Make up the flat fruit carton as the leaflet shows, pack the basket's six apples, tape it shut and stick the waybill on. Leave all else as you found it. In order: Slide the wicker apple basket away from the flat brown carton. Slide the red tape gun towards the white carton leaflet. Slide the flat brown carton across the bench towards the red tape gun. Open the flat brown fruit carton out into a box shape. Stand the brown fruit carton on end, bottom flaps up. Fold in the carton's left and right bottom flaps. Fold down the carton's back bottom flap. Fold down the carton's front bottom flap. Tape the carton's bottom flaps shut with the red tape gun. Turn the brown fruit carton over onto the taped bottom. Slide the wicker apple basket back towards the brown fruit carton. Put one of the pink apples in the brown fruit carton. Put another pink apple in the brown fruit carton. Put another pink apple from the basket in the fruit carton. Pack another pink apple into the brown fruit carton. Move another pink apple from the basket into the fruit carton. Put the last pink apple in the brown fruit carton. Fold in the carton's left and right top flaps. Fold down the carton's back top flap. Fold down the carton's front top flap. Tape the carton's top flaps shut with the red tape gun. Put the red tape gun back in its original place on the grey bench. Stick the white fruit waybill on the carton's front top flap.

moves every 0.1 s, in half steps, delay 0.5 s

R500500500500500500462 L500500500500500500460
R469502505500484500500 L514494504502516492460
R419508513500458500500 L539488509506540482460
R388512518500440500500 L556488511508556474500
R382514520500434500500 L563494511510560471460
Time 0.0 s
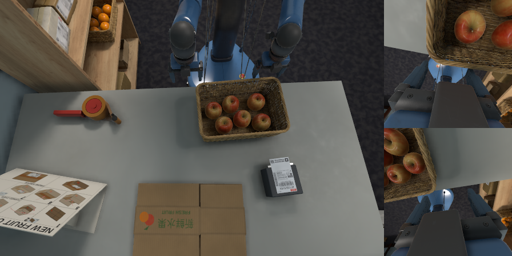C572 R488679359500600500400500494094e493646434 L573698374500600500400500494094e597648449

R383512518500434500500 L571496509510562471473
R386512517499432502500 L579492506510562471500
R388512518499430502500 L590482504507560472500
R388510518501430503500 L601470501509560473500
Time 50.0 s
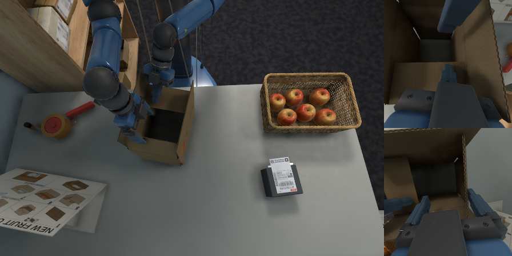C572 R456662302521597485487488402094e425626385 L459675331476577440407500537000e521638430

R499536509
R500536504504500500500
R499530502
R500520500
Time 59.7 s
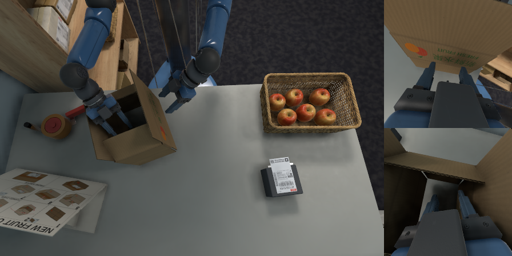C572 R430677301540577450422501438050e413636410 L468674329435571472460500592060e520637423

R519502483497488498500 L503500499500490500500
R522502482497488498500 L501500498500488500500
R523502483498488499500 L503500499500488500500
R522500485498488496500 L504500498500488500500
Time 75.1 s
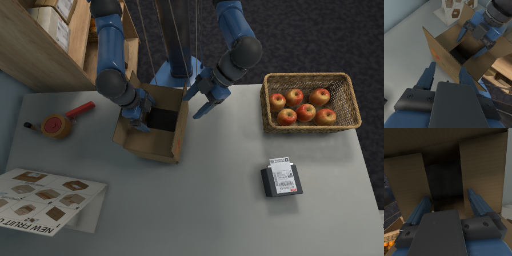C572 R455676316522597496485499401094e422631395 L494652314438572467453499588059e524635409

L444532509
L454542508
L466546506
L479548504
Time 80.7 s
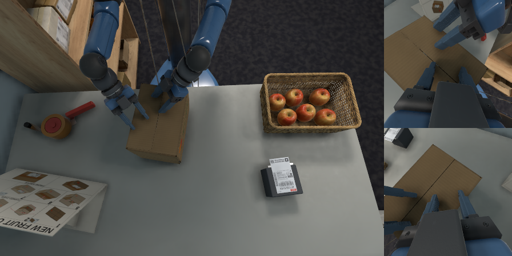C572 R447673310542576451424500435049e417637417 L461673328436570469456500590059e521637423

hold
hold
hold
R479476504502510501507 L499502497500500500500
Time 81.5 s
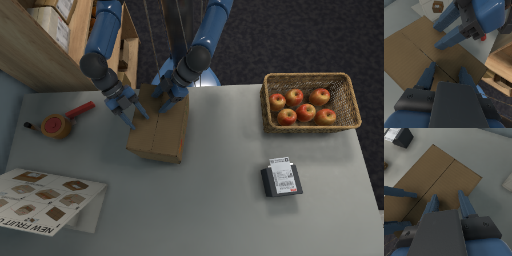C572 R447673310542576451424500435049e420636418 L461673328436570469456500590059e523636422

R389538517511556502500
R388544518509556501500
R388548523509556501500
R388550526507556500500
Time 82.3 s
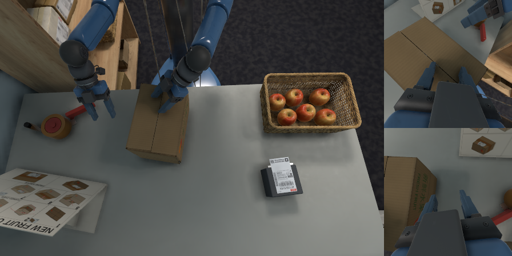C572 R410676316508583444400504492056e418637427 L461672328436570468456500590059e523636423

R406550536503554502500
R413546535502554504500
R418544534502556504500
R426546532502556504500
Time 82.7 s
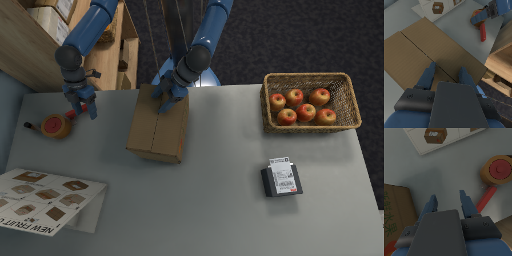C572 R383689324483586451408504539056e418637429 L461672328436570468456500590059e523636423

R436544530502552504500
R462526517502530504500
hold
R500502500500502500500
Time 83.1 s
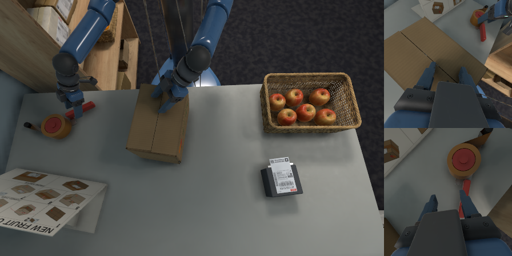C572 R365698331466586462428503570056e416637427 L461672328436570468456500590060e523636423

hold
R501500498
hold
hold
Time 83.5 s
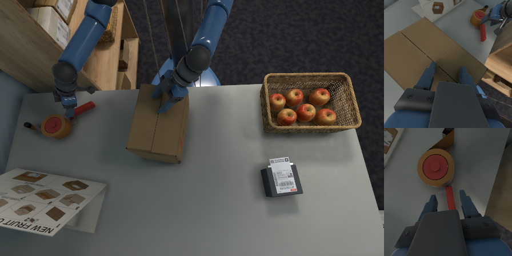C572 R354706336455586475452500588056e414636421 L461672328436570468456500590059e523636423

R500538500
R498574499502500501479
R498574499
R501554498
R502528501
hold
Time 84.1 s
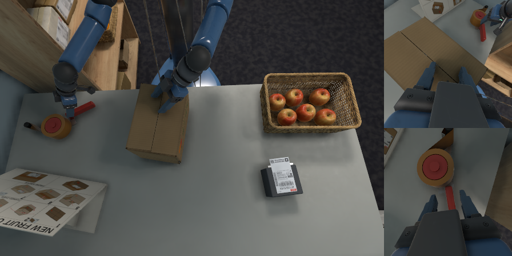C572 R354707336455586475452500588056e413636420 L461672328436570468456500590060e523636423

R500500500
R500500500500500500465
hold
hold
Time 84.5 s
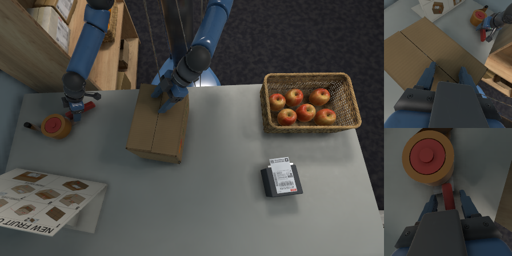C572 R354720336454586476453499588056e411635416 L461672328436570468456500590059e523636423

hold
hold
hold
R495468497509500484500
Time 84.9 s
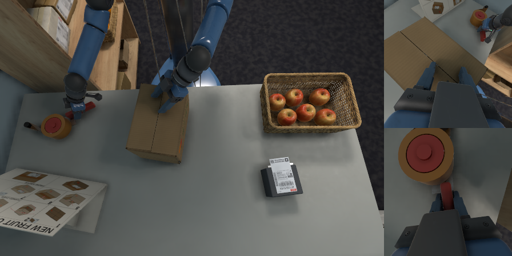C572 R354721336454586476453500588026e411635415 L461672328436570468456500590059e523636423

R495436493516500468500
R509416477514502464500
R531410467511502469500
R556416454505502475500
R579430444500504477500
R590436436499506474500
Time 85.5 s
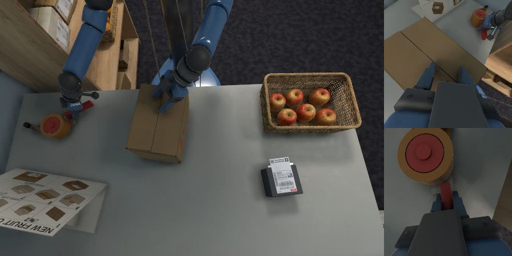C572 R354715336466592482453500588026e409634413 L461672328436570468456500590059e523636423

R589438434499506474500
R589442434499506474500
R591442435498508471500
R589438434498508471500
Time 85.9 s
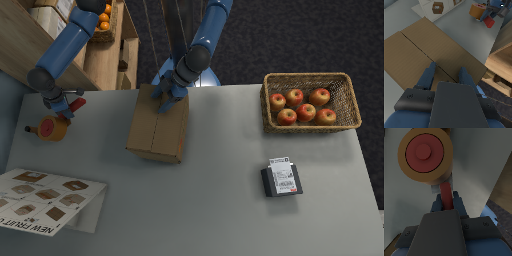C572 R363700329485598488454504589026e406633408 L461672328436570468456500590059e523636423

R589438434498508471500
R590438432501510470500
R589438434501512470500
R591436435500512468500
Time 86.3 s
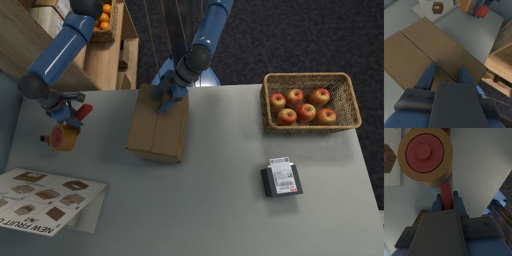C572 R385686313509599489462513592026e406628395 L461672328436570469456500590059e523636423

R591436437501512466500
R591434437503514467500
R595432439503514467500
R595432444504514465500
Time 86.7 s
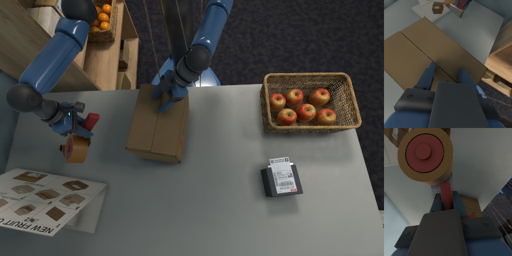C572 R403675301528595490471518594026e406622386 L461672328436570469456500590059e523636423

R597432447505514464500
R600432451507514465500
R601432457506514462500
R604432460505516459500
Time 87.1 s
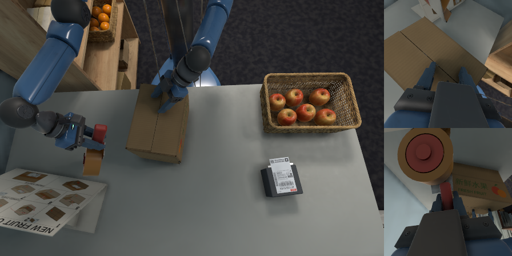C572 R425660286553584489488521597026e408611371 L461673328436570469456500590059e523636423

R597436468507516460500
R561458482503510474500
R520484493
R501496498
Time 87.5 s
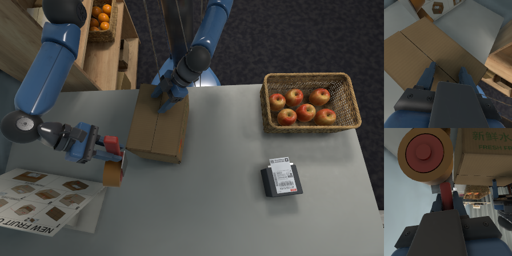C572 R447646276574566487503516599026e412602363 L461673328436570469456500590059e523636423

hold
hold
hold
R502498517499500497500 L503508499
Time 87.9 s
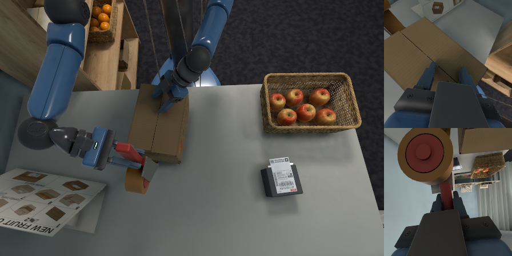C572 R461637272584551483513511598026e416600361 L461673328436570469456500590059e523636423

R501498535501500494500 L502510501
R501500538503500495500
R502494529502498497500 L501508503
R503482523501498498500
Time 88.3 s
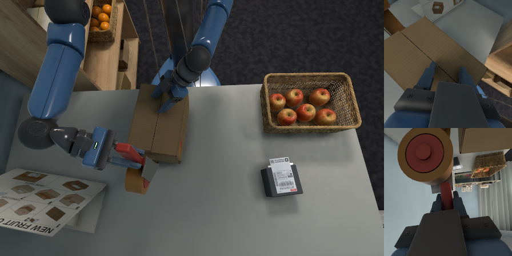C572 R461637271584551483513512598026e416600361 L461673328436570469456500590059e523636423

R503466515500500500500
R503454511497500501500
R503448511496498500500
R503450515493498500500
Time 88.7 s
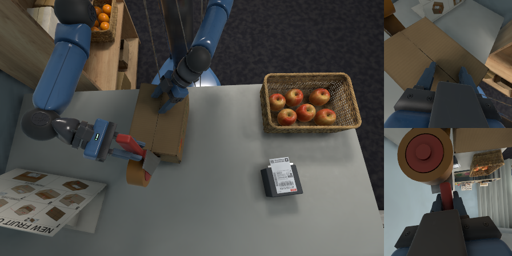C572 R461637278586549483513511598026e416609368 L461673328436570468456500590059e523636423

R504458525488500500500
R506478542484500500500
R506498561481500501500
R510508579480500502500
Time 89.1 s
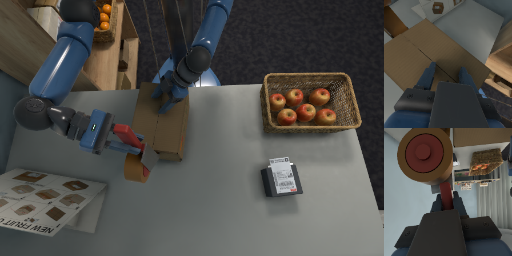C572 R462628281585549481513515598026e416611371 L461673328436570468456500590059e523636423

R513512593480498502500
R516514601483498502500 L502504501
R516514601486498501500 L503500499501500498470
R511512580493498500500 L510490494501498498500
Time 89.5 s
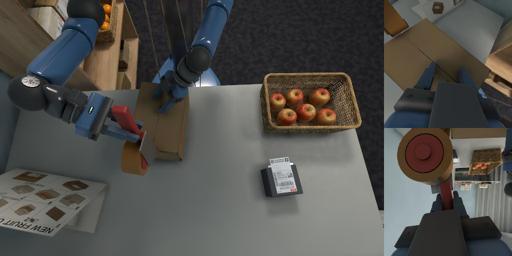C572 R463623288585548477513523596026e417616376 L461673328436570468456500590059e523636423

R509510556496498500500 L522478485501496498500
R509510544496500500500 L547482467
R508512546495500501500 L567496451500498500500
R508512555495498501500 L562510453
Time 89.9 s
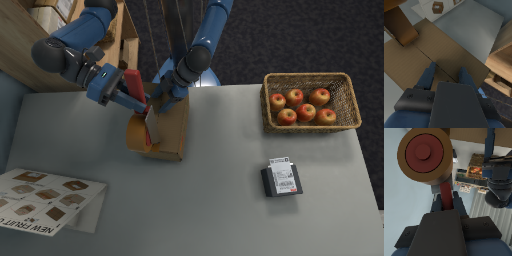C572 R465624309583545468513541590026e418630397 L461673328436570469456500590059e523636423

R510514566493500500500 L544518463
R512516583490500501500 L524518479
R512518599487498502500 L507516495
R514524612483498502500 L501518503
